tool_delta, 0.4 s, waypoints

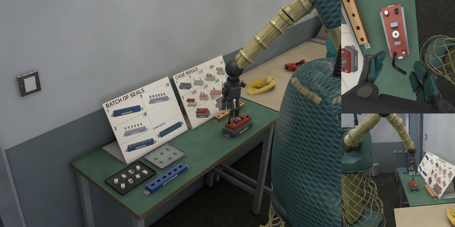R 301 912 1598, 0 100 0, 31 0 -95, 71. Base. Camera 1058, 0 50 86, 100 0 0

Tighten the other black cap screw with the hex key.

R501499501500500400458 B500500500
